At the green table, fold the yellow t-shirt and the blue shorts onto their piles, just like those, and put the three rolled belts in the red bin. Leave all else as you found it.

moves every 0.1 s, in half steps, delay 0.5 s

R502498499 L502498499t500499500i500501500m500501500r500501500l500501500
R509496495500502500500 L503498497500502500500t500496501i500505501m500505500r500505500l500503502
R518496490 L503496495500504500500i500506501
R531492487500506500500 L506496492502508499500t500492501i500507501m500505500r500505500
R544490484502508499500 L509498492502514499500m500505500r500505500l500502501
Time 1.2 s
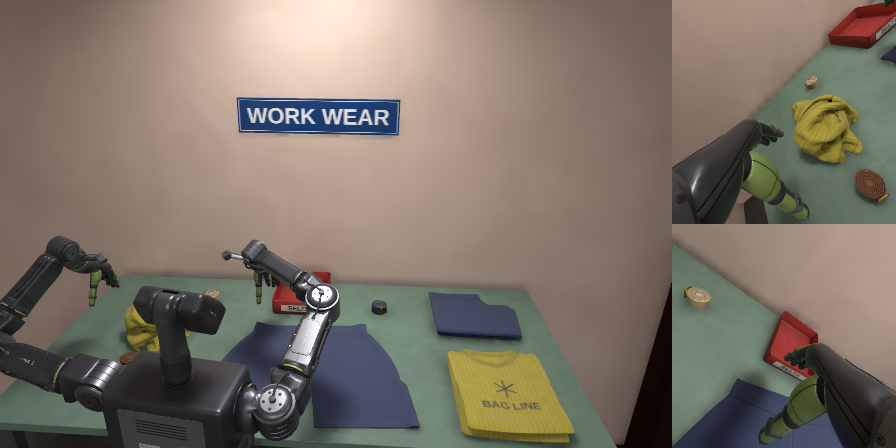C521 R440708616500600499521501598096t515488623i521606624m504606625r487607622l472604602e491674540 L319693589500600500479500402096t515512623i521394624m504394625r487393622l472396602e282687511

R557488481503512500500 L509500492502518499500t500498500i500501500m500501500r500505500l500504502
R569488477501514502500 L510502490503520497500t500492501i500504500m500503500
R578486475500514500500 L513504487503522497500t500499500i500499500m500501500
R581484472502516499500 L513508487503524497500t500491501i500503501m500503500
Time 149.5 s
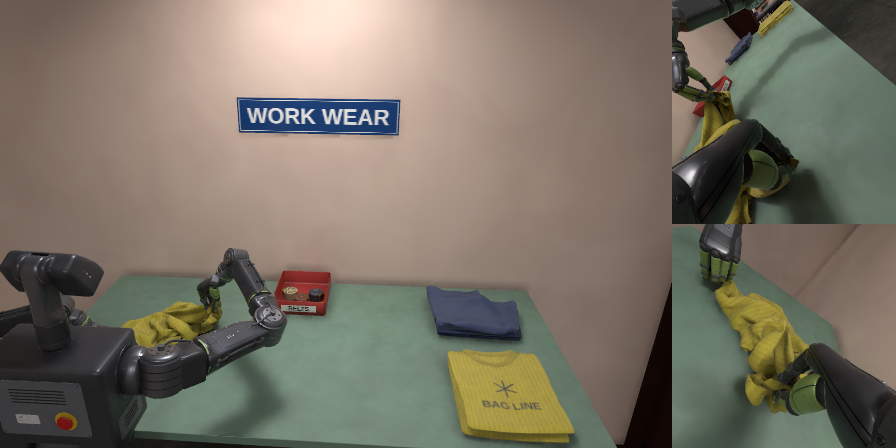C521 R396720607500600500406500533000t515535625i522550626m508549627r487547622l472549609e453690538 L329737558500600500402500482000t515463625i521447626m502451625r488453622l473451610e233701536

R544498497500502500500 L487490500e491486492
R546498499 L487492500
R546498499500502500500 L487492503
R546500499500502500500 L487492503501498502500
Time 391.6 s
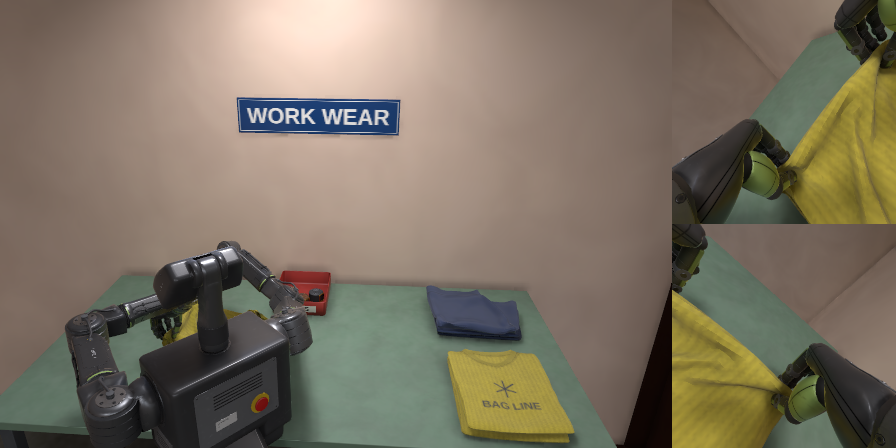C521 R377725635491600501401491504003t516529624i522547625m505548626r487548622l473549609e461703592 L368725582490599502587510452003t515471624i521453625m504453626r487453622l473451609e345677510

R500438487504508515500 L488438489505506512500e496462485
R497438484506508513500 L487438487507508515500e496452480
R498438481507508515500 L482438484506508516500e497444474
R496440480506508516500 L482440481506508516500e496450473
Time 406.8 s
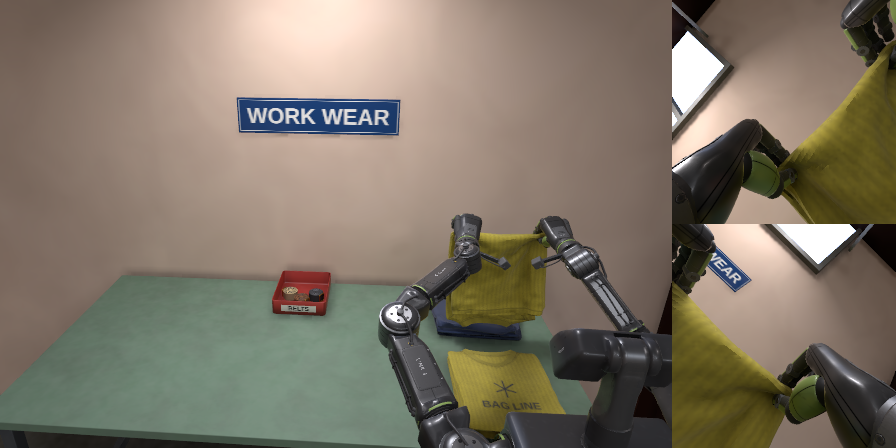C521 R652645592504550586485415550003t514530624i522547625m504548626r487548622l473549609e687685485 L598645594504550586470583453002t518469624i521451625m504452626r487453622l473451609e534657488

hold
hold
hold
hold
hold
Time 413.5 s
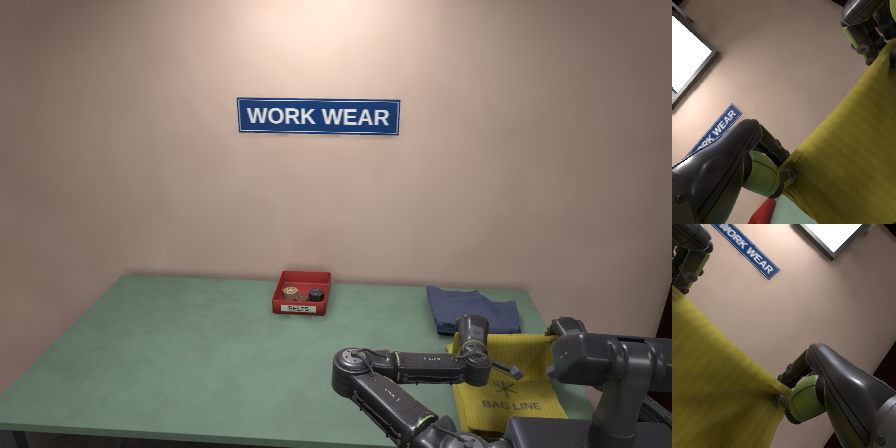C521 R648698538504563577486424563003t514530624i522547625m504548626r487548622l473549609e709724455 L594698540503563578470575441002t518469624i521451625m504453626r487453622l473451609e508680476

R503498526 L502498527 B486500500
R503498529 L502498527 B485500500
R503496529 L502496527 B484501500
R502496527 L504496527 B483501500
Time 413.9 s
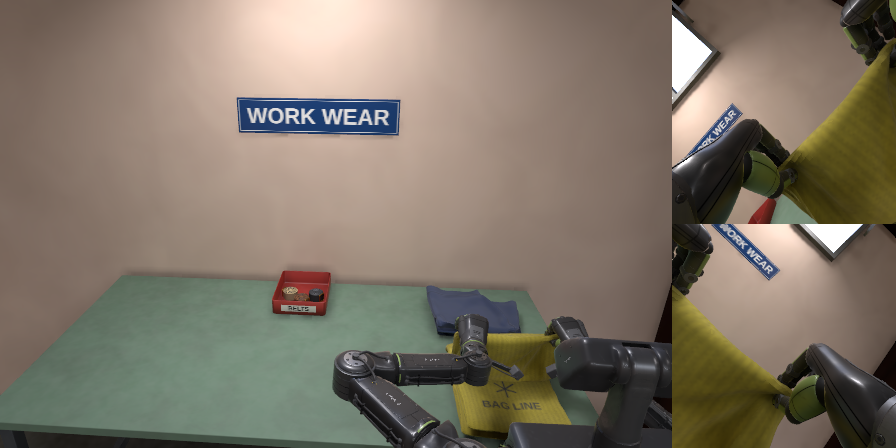C521 R648698537504563577486424563003t514530624i522547625m504548626r487548622l473549609e707723451 L594698540503563578470575441002t518469624i521451625m504453626r487453622l473451609e509679472

R501496530 L503496529e515496509 B483501500
R503498532 L501496530e511494507 B483500500
R504498530 L503496532e511496507 B483500500
R504496530 L504498530 B483500500
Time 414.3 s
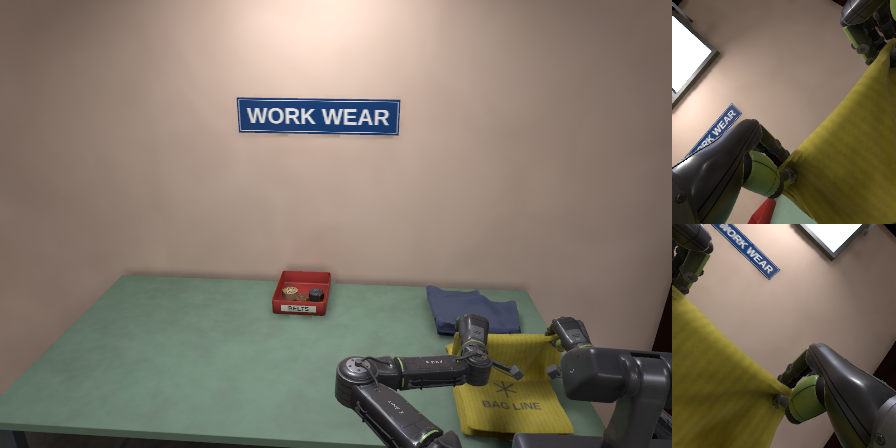C521 R648698538504563577486424563003t514530624i522547625m504548626r487548622l473549609e706723448 L594698540503563577470575440002t518469624i521451625m504453626r487453622l473451609e510680469

R503496529 L503496529 B484501500
R500496528 L501496530 B484501500
R501498530 L501498530 B484500500
R503498529e496488511 L502498527 B484500500
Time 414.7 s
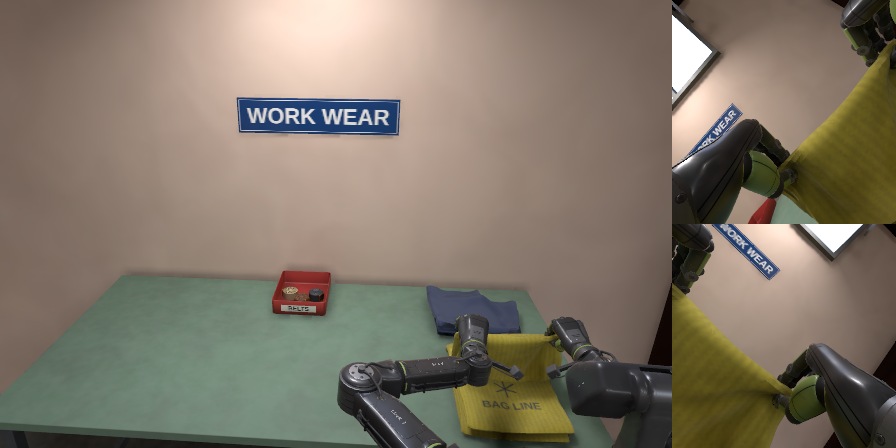C521 R648698537504563577486424563003t514530624i522547625m504548626r487548622l473549609e703721442 L594698540503563577470575440002t518469624i521451625m504453626r487453622l473451609e512679461

R506498526 L506496526 B484500500
R503496523 L505496525 B485501499
R501498523 L502496524 B486501500
R501496523 L501498523e514498507 B487500500
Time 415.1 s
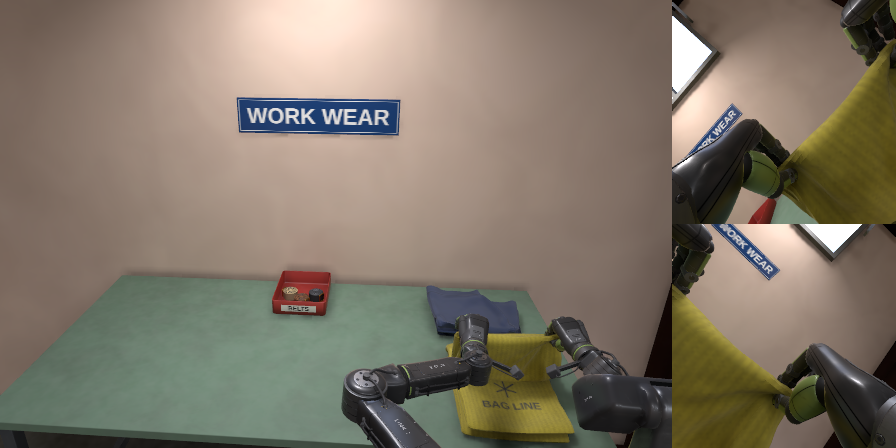C521 R647698537504563577486424563003t514530624i522547625m504548626r487548622l473549609e700720438 L593698540503563577470574440002t518469624i521451625m504453626r487453622l473451609e514679456

R502496522 L501498520e512492505 B488500500
R505498519 L502496519e514498507 B489500500
R503500516 L503496516e514504507 B491500500
R500494513 L501494514e508502504 B492500500
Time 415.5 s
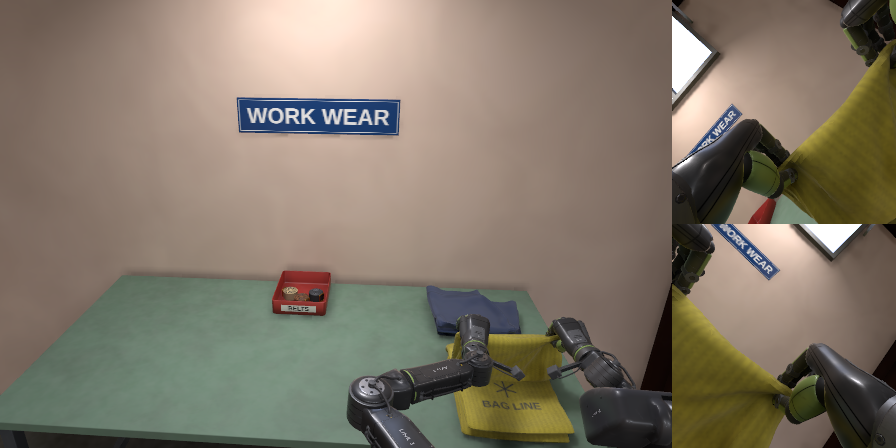C521 R648698537504563577486424563003t514530624i522547625m504548626r487548622l473549609e698718434 L594698539503563577470575441002t518469624i521451625m504453626r487453622l473451609e516680451

R500500513 L502500512e508504504 B493501500
R499496508 L499498508e508500504 B494500500
R499494506 L499496506 B495500500
R503498503 L500496503 B497500500
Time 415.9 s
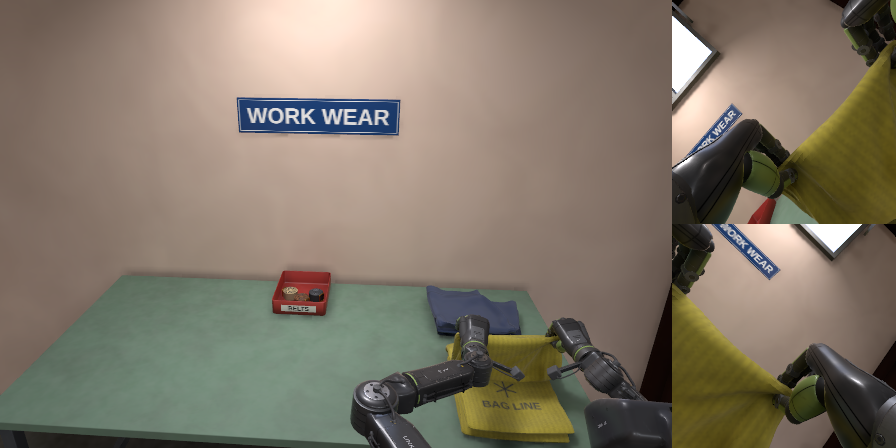C521 R648698537504563578486423563003t514530624i522547625m504548626r487548622l473549609e696716431 L594698539503563578470575441002t518469624i521451625m504453626r487453622l473451609e518679448

B498500500
L500498500
hold
L500498497
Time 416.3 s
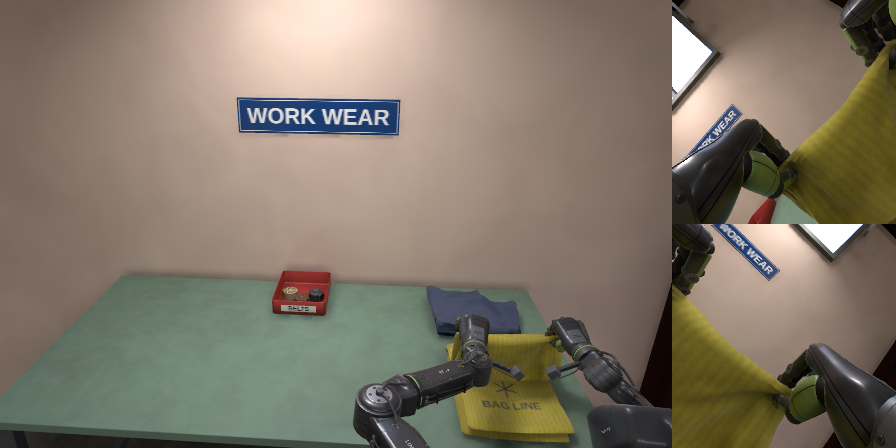C521 R647698537504563577486424563003t514530624i522547625m504548626r487548622l473549609e694716429 L594698539503563577470575441002t518469624i521451625m504453626r487453622l473451609e519679445

hold
hold
hold
R501500494 L501500494
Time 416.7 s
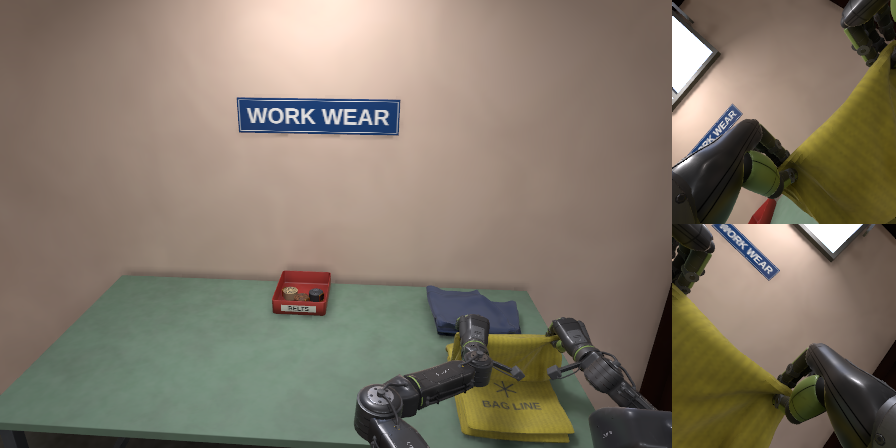C521 R648698536504563578486423563003t514530624i522547625m504548626r487548622l473549609e694715429 L594698539503563578470575441002t518469624i521451625m504453626r487453622l473451609e520679445

R500504490 L498504491
R500510487 L498510488
R499512486 L497512484
R498516481 L498516481
R497520477 L498520478
R498522476 L498522476
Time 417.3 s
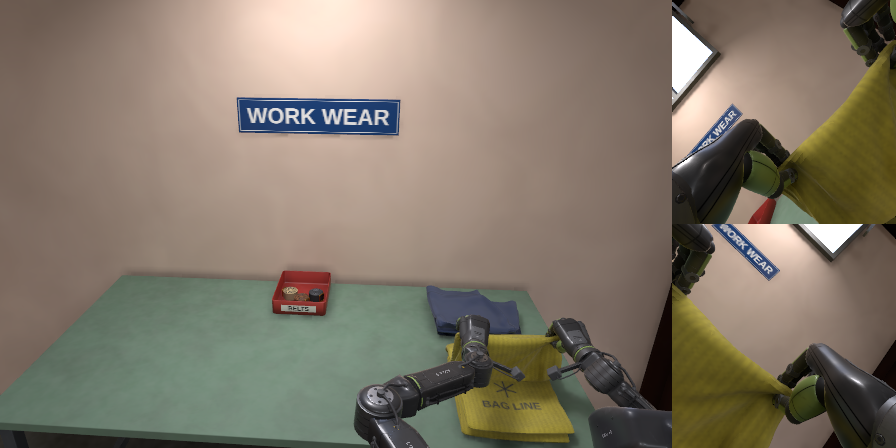C521 R648699536504563578486423563003t514530624i522547625m504548626r487548622l473549609e695716428 L594699538503563577470575441002t518469624i521451625m504453626r487453622l473451609e519680445

R498522473 L497522474
R498524473 L497522474
R498524473497500500500 L497524474498502501500
R498522473 L498522473e491506495
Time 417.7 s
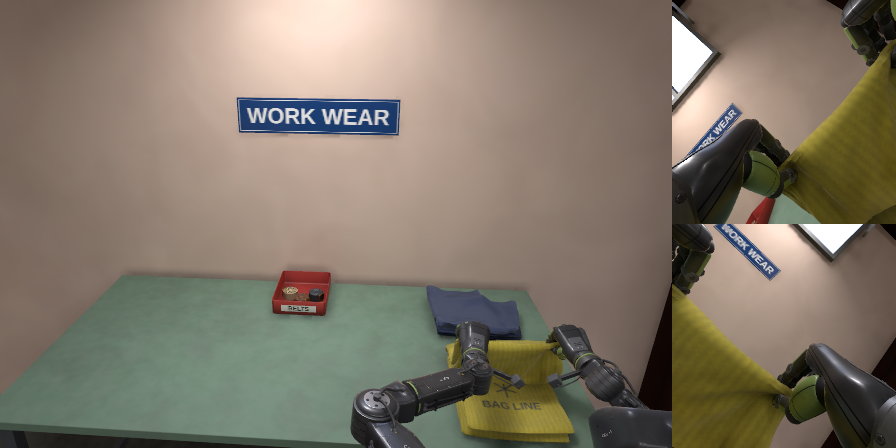C521 R647703532504563578486423563003t514530624i522547625m504548626r487548622l473549609e696720426 L593703535503563578470575441002t518469624i521451625m504453626r487453622l473451609e517682444

R497522474 L497524474
R498524473 L497524474499500498500
R498522473 L498522473
R497522471e508514481 L498520473
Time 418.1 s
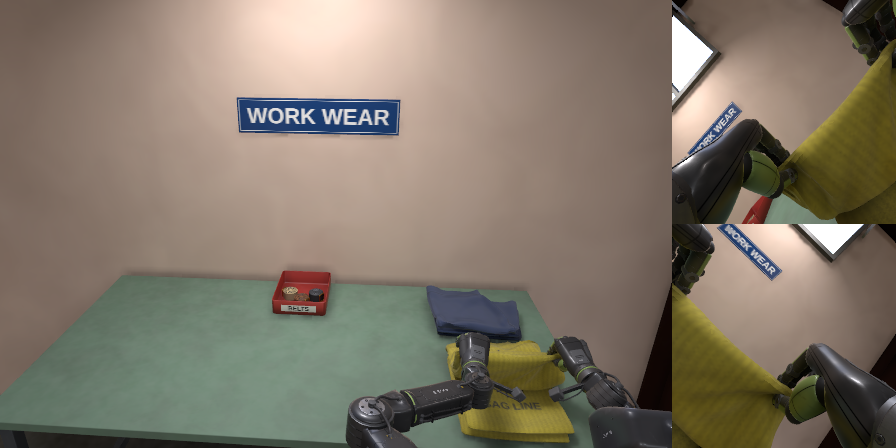C521 R647708527504564577486424563003t514530624i522547625m504548626r487548622l473549609e697724422 L593708529504563577469574441002t518469624i521451625m504453626r487453622l473451609e515686443

R497522471e506512482 L498522473
R498522473500502500500e505514481 L496522473
R497522471 L497524471
R497522471 L497524471
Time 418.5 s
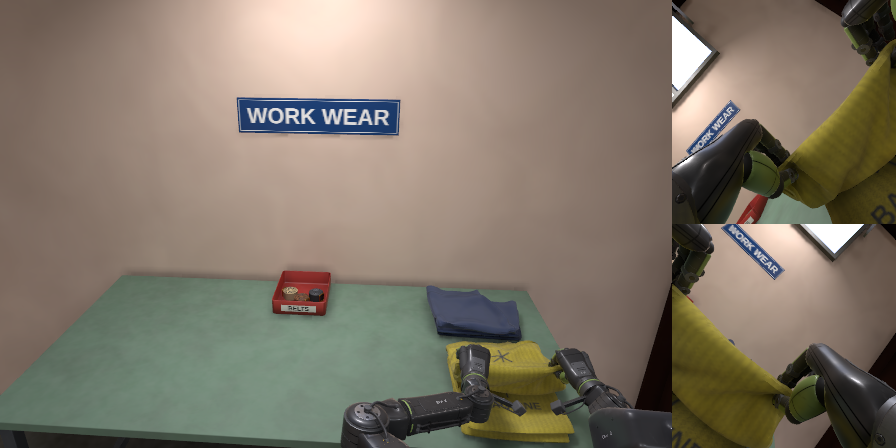C521 R646713521504564577486424564003t514530624i522547625m504548626r487548622l473549609e698728417 L592713524504564577470574440002t518469624i521451625m504453626r487453622l473451609e512688441

R497522471 L497522471
R498522473 L497520471498500501500
R497520471 L497520471
R499520470 L497522471e496510495
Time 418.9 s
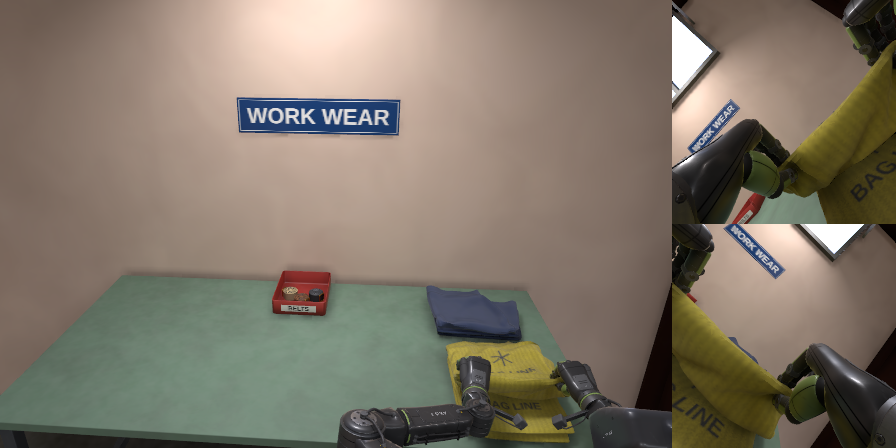C521 R646719515504564577486424564003t514530624i522547625m504548626r487548622l473549609e700732413 L592719518504564577470574440002t518469624i521451625m504453626r487453622l473451609e511691440

R499520470 L499520470e496510495
R497520471 L498518473e496510495
R497518474 L498518473
R497514477 L498516476
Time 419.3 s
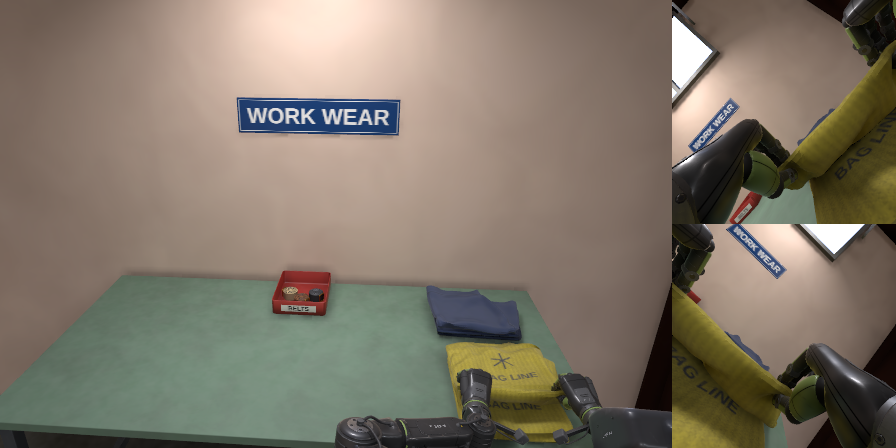C521 R645724509504564577486424564003t514530624i522547625m504548626r487548622l473549609e701735408 L591723512504564576469574440002t518469624i521451625m504453626r487453622l473451609e509694438

R498512478 L498512478
R500508484 L499508486
R501506489 L498506488
hold
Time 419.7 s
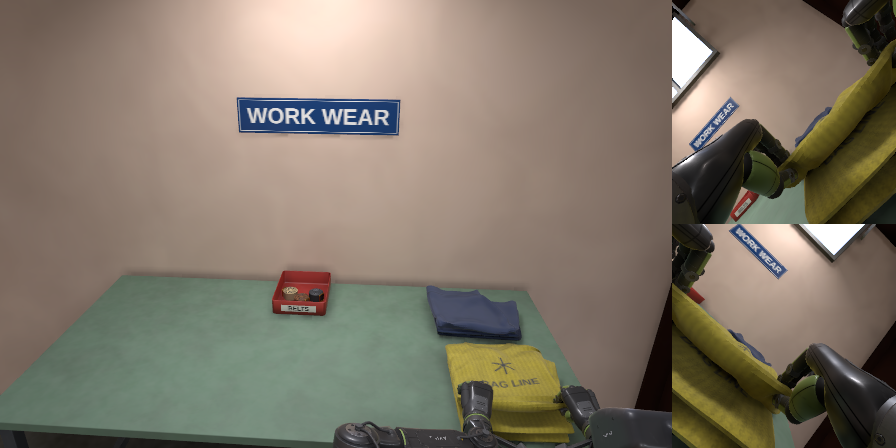C521 R645728504504564577486424564003t514530624i522547625m504548626r487548622l473549609e701739403 L591728507504564576469574440002t518469624i521451625m504453626r487453622l473451609e508697437

R499498496
hold
hold
hold
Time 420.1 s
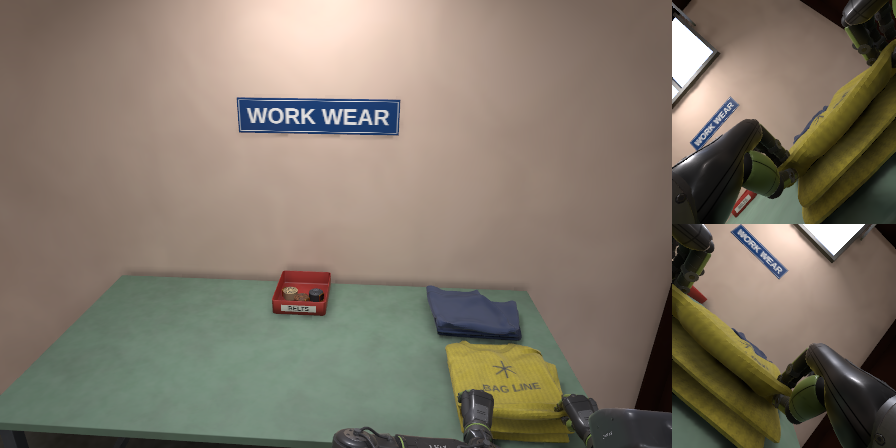C521 R644731501504564577486424564003t514530624i522547625m504548626r487548622l473549609e702740400 L590731503504564576469573440002t518469624i521451625m504453626r487453622l473451609e507699436

hold
R502504499 L502502499503500500500
R503510500503498500500 L503508500504500499500
R503512500 L503512500504500499500
R503510500503500500500 L503510500506500501500
L503506500
hold
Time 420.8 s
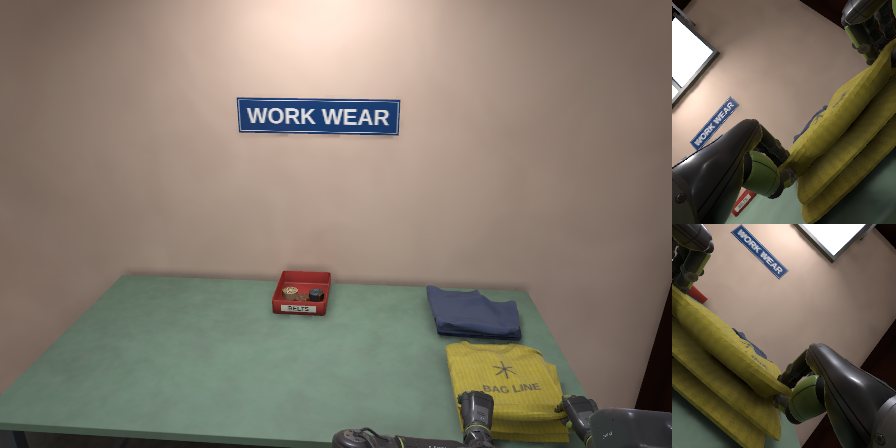C521 R644731500504564577486424564003t514530624i522547625m504548626r487548622l473549609e702740400 L590731503504564576469573440002t518469624i521451625m504453626r487453622l473451609e507699436

hold
hold
hold
hold
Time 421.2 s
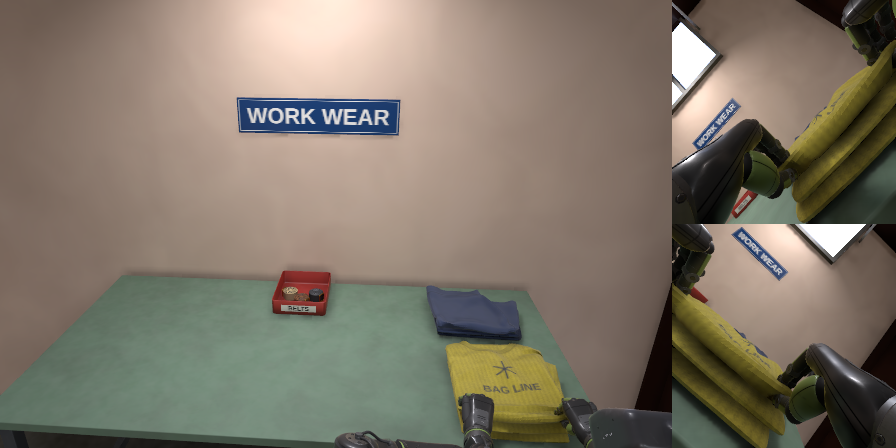C521 R645733501504562578486423562003t514530624i522547625m504548626r487548622l473549609e701742398 L591733504504561579469576443002t518469624i521451625m504453626r487453622l473451609e508701436

hold
L500500500
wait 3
R502500499502500499500t504528490i497487494m500492495r500501500l499502500 Lt500472489i498516492m501507495r500498500l499498500
Rt502515496i499500499m499505499r500508500l499507501 Lt499485495i500502498m500495499r500494499l498490501
Rt501500500i500515501m500515499r500518500l499518501 Lt497501500i500486500m500485500r499483500l498482501
Rt501493501i498520501m501516500r500519500l500518500 Lt497507501i499482501m500482501r500482500l500482500
Rt500490501i499517500m501513499r501514500 Lt497510501i499484500m501486499r501487500l501489499
Rt500492501i498512499m500510499l501506499 Li499489499m501490499r501491500l501493499
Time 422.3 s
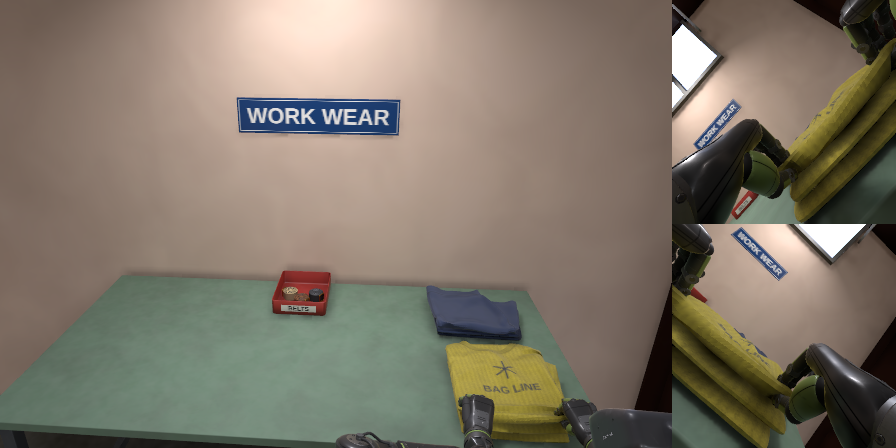C521 R645733501504562578486423562003t514530624i522547625m504548626r487548622l473549609e701742398 L591733504504561579469576443002t518469624i521451625m504453626r487453622l473451609e508702436

Ri499504499m500505499l500505500 Lt499507500i500497499m500496499
Rt500495501m500502500l500503500 Ll500497500
Ri501499500
Rt500495500 Lt500504501
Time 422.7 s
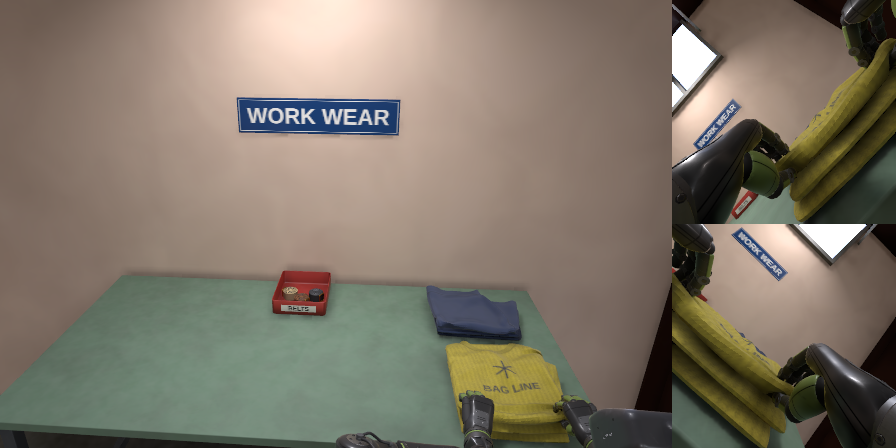C521 R645734501504562578485423562019t515529624i522563626m504563626r487566622l472566610e701742398 L591734504504561579469576442019t516471624i521436626m504437626r487436622l472434610e508702436

Lt500504501
hold
Rt500496501
Lt501504501
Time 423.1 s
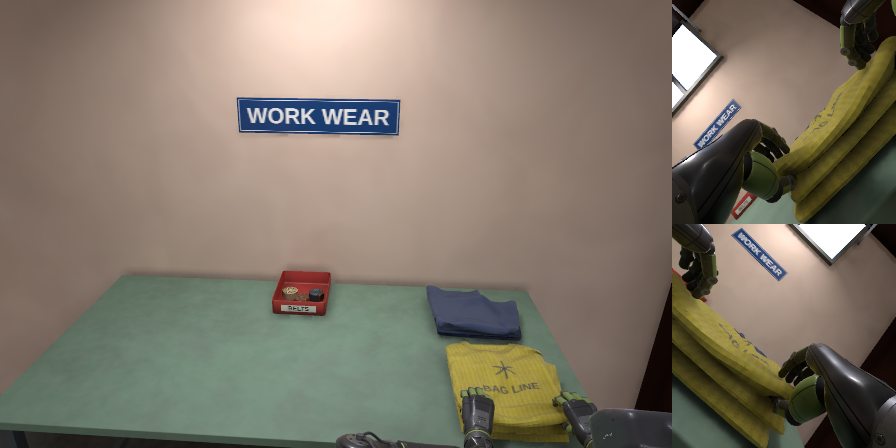C521 R645733501504562578485423562030t515525624i521570625m504569625r488570622l472571609e701742398 L591733504504561579469576443030t514476624i521430625m504431625r488430622l472428609e508702436

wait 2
R499500496 L499498496
R499500493501500502500t500496501 L500498490502500499500
R499498486503500500500 L499500483
R498498478504500499500 L498500478503500500500t501503501
R498498473504500499500e506504482 L496498473503500500500e493500495
R499500467506502501500e507506476 L496498467504502499500e492500494
R497498458 L497496458e490504490
R495494450 L496494449t500502500e490504490
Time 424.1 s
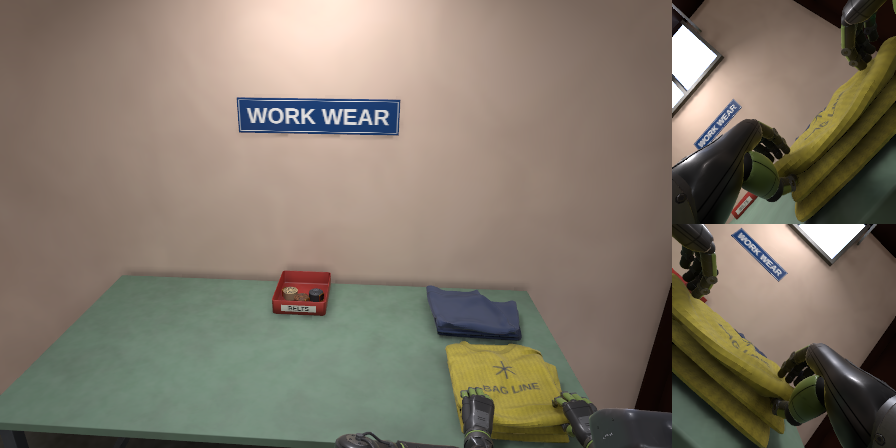C521 R645733500504561579486422561030t515525624i521569625m504569625r488570622l472572609e701742397 L591733503504561579470576443030t515476624i521430625m504431625r488430622l472428609e508702435

R496486451t500502499 L496486451t499498499
R498486463t500503499 L496484464498498501500
R502478480494500499500 L498478481496498501500
R505468493490500500500 L498470494490500500500t500499500
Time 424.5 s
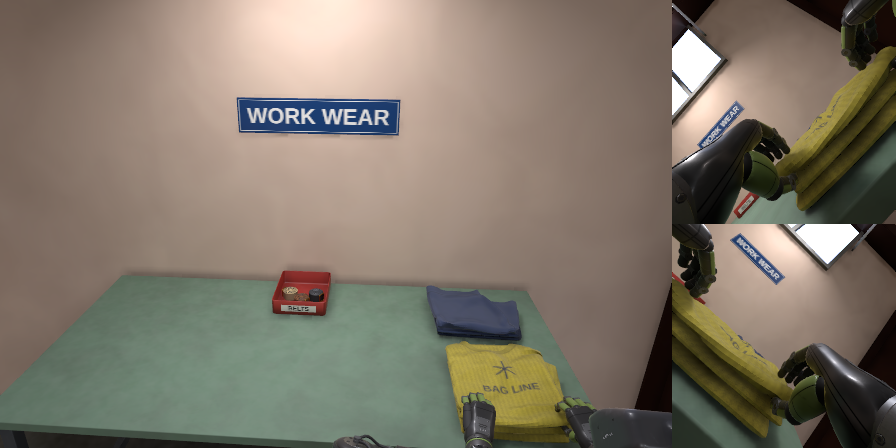C521 R644734494505559581486420559032t515522625i521569625m504569625r488570622l472572609e703744392 L590733497505559581469578445032t516478625i521430625m504431625r488430622l472428609e506703434

R506458498486500501500t500501500 L497460500486500501500
R507450499484500500500 L496450501483500501500
R507446499484500500500 L493446501484500500500e488454502
R507444499486500501500 L492444499486500501500e488448502
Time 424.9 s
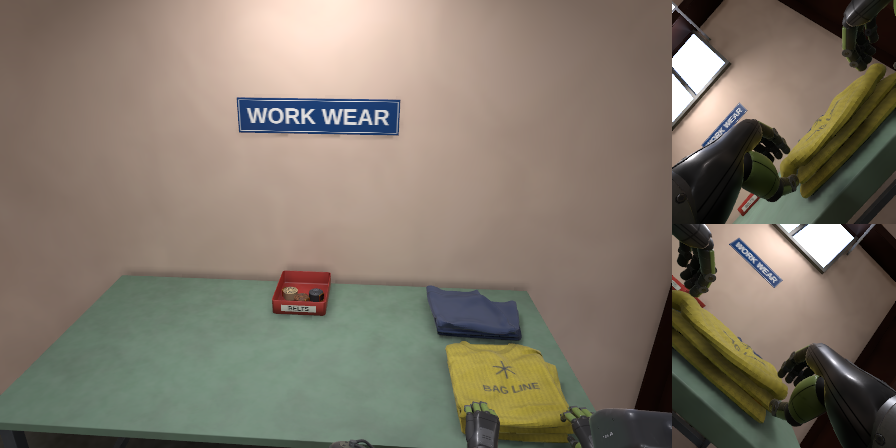C521 R644731485505559581486420559031t515523624i521569625m504569625r488570622l472572609e704744389 L589731488504560580470577444031t515477624i521431625m504431625r488430622l472428609e504702433

R506444501486498501500 L492444499486500501500e486450499
R504450502486498501500 L493448501486500501500
R505452503486500501500 L493452504486500501500
R507456505486500499500 L492456506486500501500
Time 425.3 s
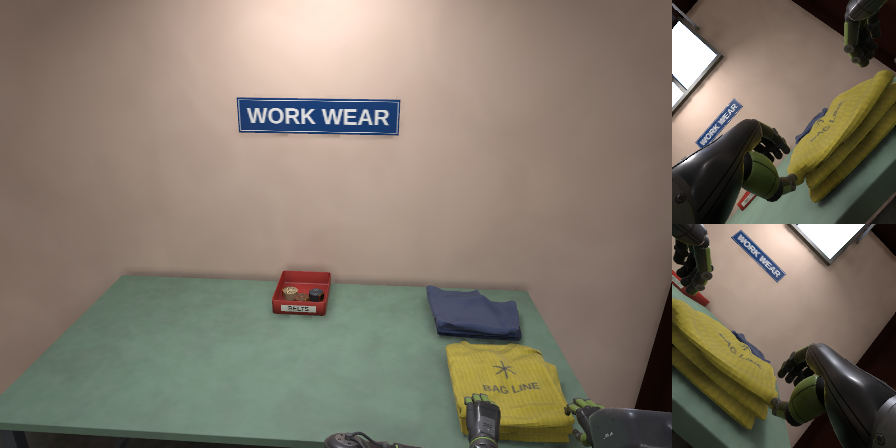C521 R645722485505567574486427567030t515524624i521569625m504569625r488570622l472572609e706738397 L589722488504568573469571436030t515476624i521431625m504431625r488430622l472428609e502694433

R508456509486500499500 L493456511487500500500
R507456512487500500500 L495456512487500500500
R507456515486500501500 L496458514486500501500e499458498
R508456516486500501500 L494456518486500501500
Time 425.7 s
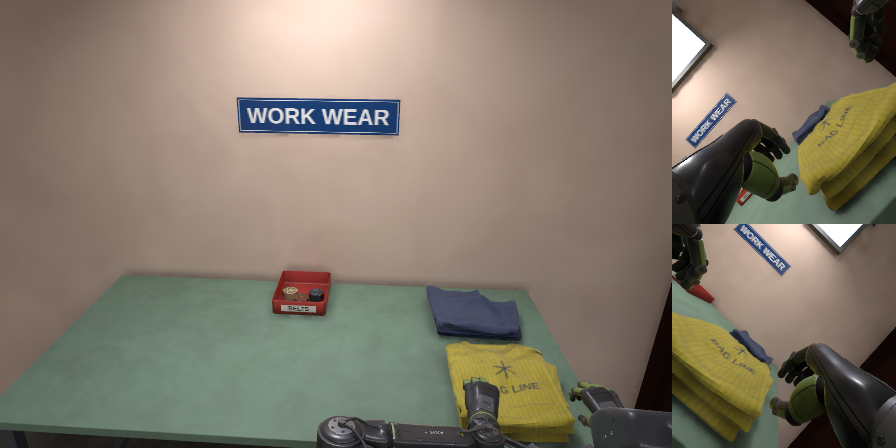C521 R646712486503575566487435575030t515524624i521569625m504569625r488570622l472572609e706731407 L587711489504575566469563429030t515476624i521431625m504431625r488430622l472428609e500685433

R509458521487500500500 L497458521487500500500
R511458522487500500500 L495458522487500500500
R510458525487500500500 L495458525487500500500
R509458526487500500500 L494458528486500501500
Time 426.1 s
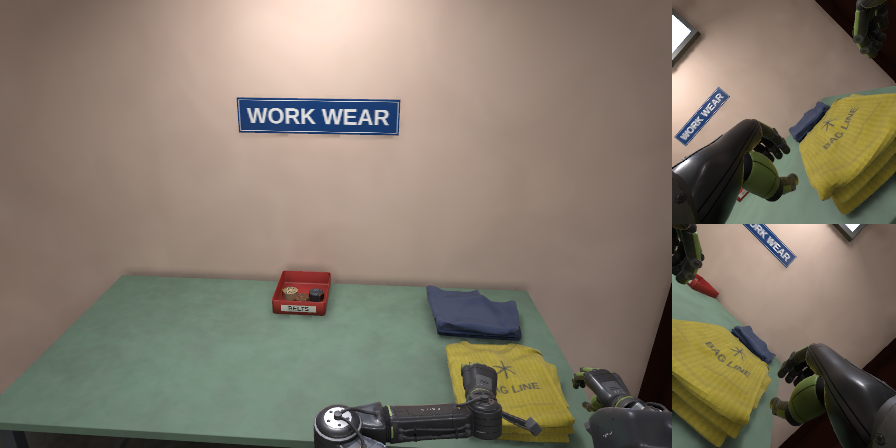C521 R648703488503581558487443581030t515524624i521569625m504569625r488570622l472572609e704723417 L585703491503582558468555423030t515476624i521431625m504431625r488430622l472428609e500677432

R510460528487502500500 L497460531486500501500
R511462532486500501500 L498460533487500500500
R511464532488500502500 L497462531489500499500
R510466528490500500500 L497466528489502499500
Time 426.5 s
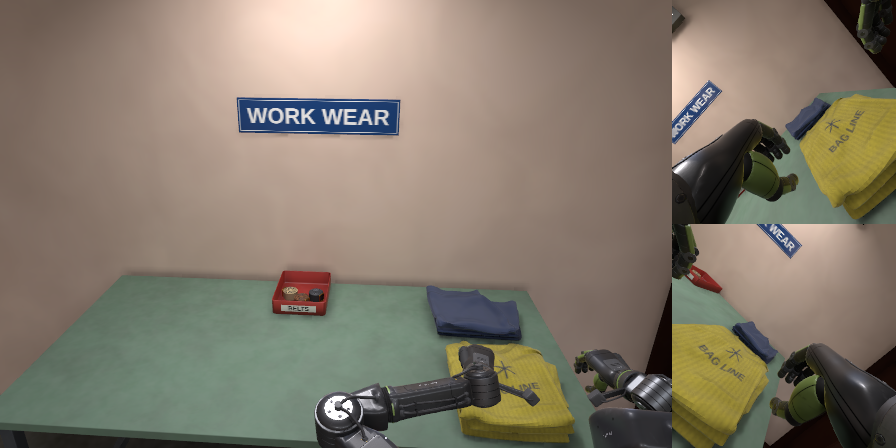C521 R650695493503587549487452587030t515524624i521569625m504569625r488570622l472572609e702715425 L584694496503587549468547418030t515476624i521431625m504431625r488430622l472428609e501671433

R508470525490500500500 L498472525490500500500
R507476521493500501500 L497476521493500501500e515482506
R506480516496500501500 L497480518493500501500
R505484512496500501500 L497484513
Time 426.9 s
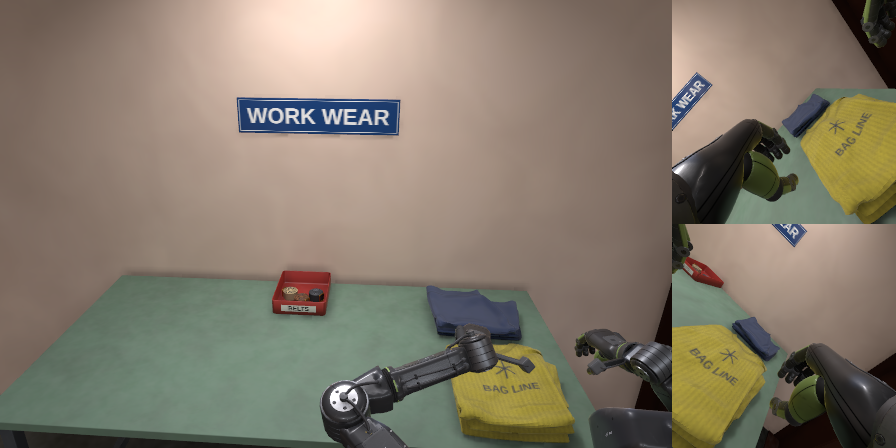C521 R652687499502592539487461591030t515524624i521569625m504569625r488570622l472572609e698706431 L583687503502592539468538413030t515476624i521431625m504431625r488430622l472428609e505666434

R504490507 L499492506
L501496502500500500500
hold
L500496497
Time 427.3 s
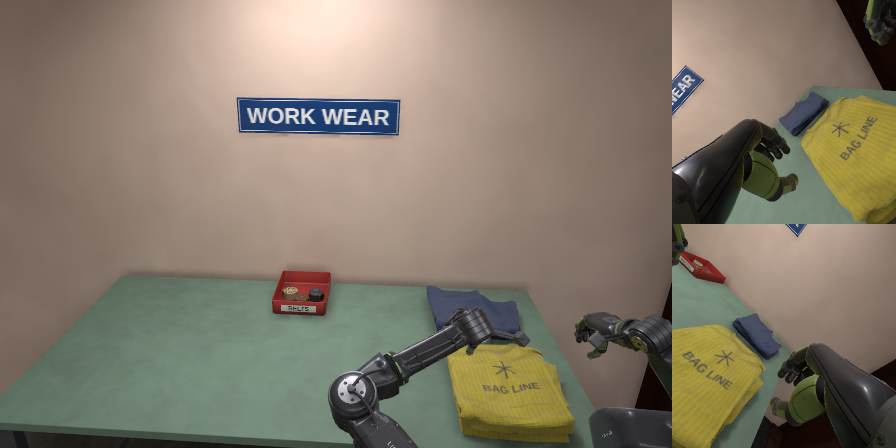C521 R653682505502594533487467594030t515524624i521569625m504569625r488570622l472572609e695699434 L583681509502595533467532411030t515476624i521431625m504431625r488430622l472428609e508662436

hold
hold
hold
hold
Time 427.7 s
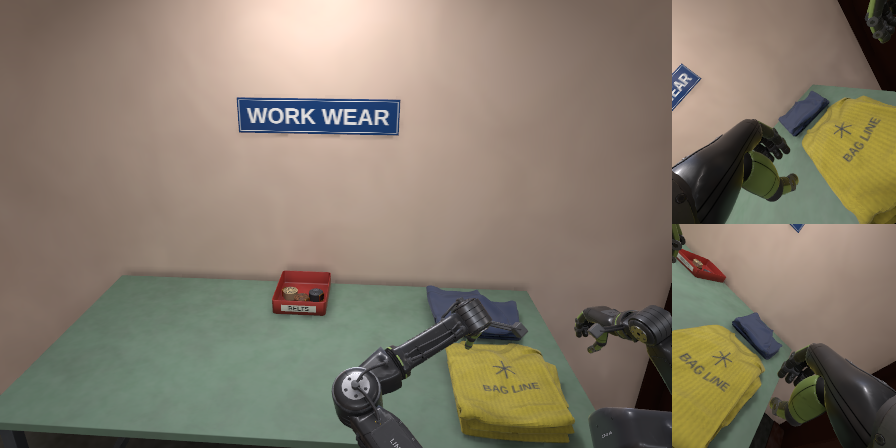C521 R654680506501595531487469594030t515524624i521569625m504569625r488570622l472572609e695698435 L582680510502595531467530410030t515476624i521431625m504431625r488430622l472428609e509662436

hold
B503500500
B513499500
B526499500
L501504507 B537499499
B545498499
B547498499
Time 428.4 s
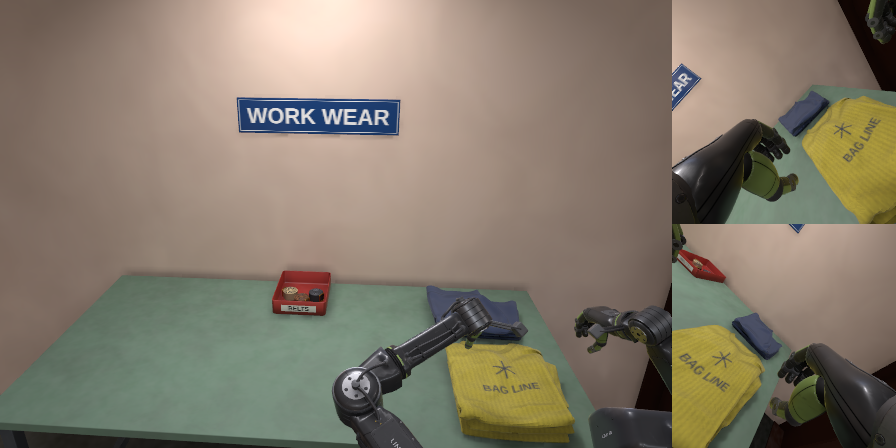C521 R654680506502595532487469594030t515524624i521569625m504569625r488570622l472572609e695698435 L582680510502595531467530410030t515476624i521431625m504431625r488430622l472428609e509662437

B544498499
B536499499
B525499500
B511500500
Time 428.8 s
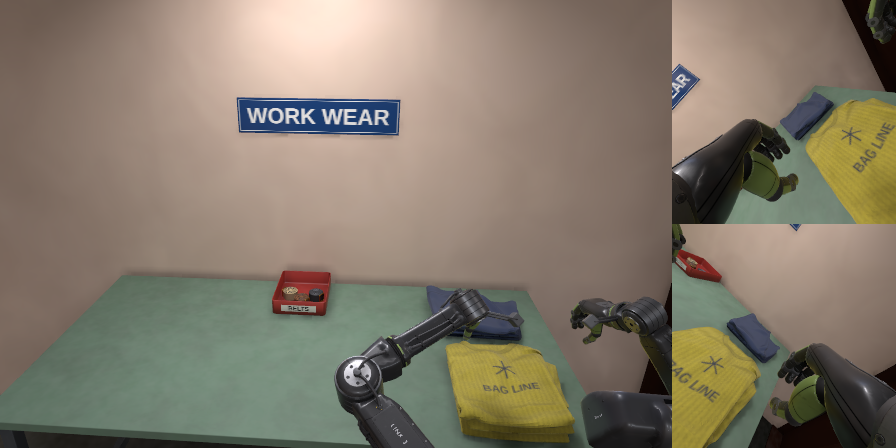C521 R656680521502595532488469594030t515524624i521569625m504569625r488570622l472572609e697698449 L584680525502595531467530410030t515476624i521431625m504431625r488430622l472428609e511662451

hold
hold
hold
hold
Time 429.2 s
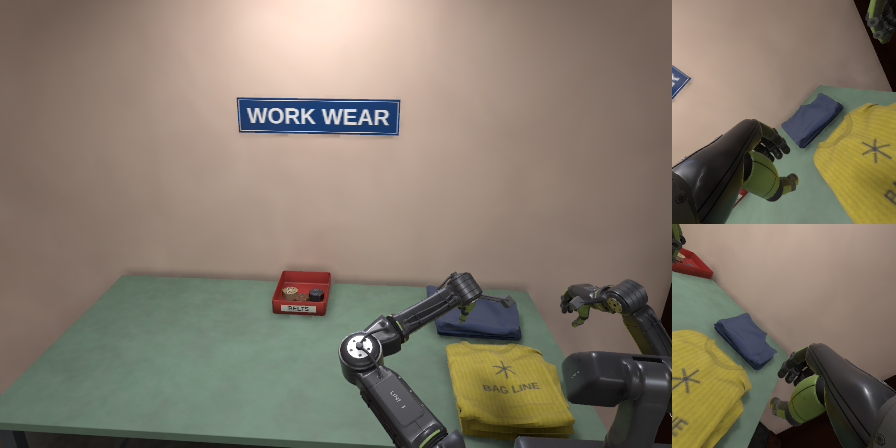C521 R658681537502595531488469594030t515524624i521569625m504569625r488570622l472572609e699698465 L586681542502595530467529410030t515476624i521431625m504431625r488430622l472428609e512662467

hold
hold
hold
hold
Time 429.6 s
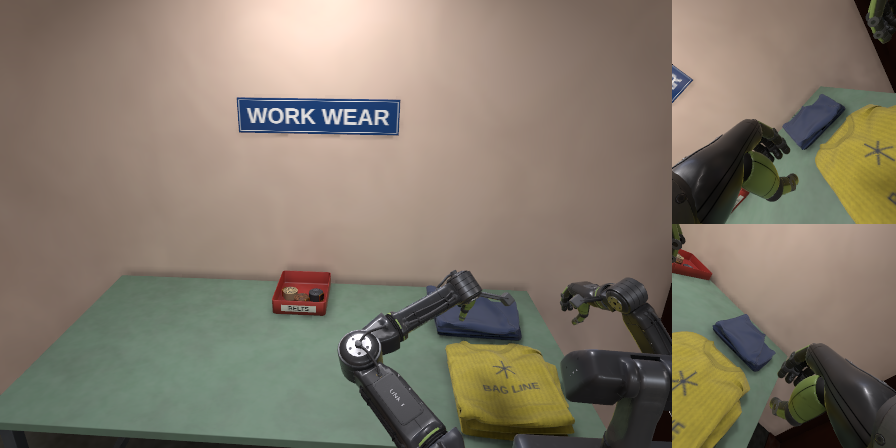C521 R658680536502595532488468594030t515524624i521569625m504569625r488570622l472572609e698698465 L586679540502595531467530411030t515476624i521431625m504431625r488430622l472428609e512662467

hold
R504502499t500494500i500505500m500506500r500505500l500506500 L496502495500498500500t500505500i500495500m500495500r500495500l500495500
R509508498497502500500t500482500i500517500m500515500r500512500l500517500 L494508492497498500500t500517500i500483500m500485500r500485500l500483500
R513514497494504502500t500472500i500528500m500522501r500523501l499526496 L489516486494496499500t500528500i500472500m500477501r500473500l499477497
